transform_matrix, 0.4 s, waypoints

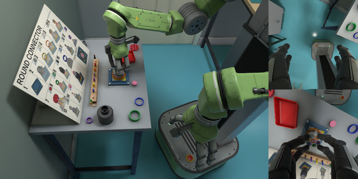R 464 -231 73, 0 0 -100, -8 100 0, 20, tips 19 -17 145, 18 19 146, -18 19 145, -18 -20 146. L 403 201 176, 0 0 -100, 0 -100 0, 126, tips 18 74 147, 18 -74 147, -18 -74 147, -18 74 147. Base. Camera 667 343 749, -26 -52 -81, -92 40 4
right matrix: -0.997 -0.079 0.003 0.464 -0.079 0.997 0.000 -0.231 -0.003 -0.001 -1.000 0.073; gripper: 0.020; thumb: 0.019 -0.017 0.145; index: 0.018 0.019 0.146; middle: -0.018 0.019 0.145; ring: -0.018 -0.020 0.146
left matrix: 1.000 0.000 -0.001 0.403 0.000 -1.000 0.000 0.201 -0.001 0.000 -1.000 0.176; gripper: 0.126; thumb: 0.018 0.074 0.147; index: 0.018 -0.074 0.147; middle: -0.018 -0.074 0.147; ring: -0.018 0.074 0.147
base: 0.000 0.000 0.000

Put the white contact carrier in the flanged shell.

right matrix: -1.000 -0.011 0.001 0.465 -0.011 1.000 -0.004 -0.229 -0.001 -0.004 -1.000 0.063; gripper: 0.005; thumb: 0.018 -0.011 0.143; index: 0.018 0.008 0.142; middle: -0.018 0.009 0.142; ring: -0.018 -0.009 0.142
left matrix: 1.000 0.000 0.000 0.404 0.000 -1.000 0.000 0.201 0.000 0.000 -1.000 0.176
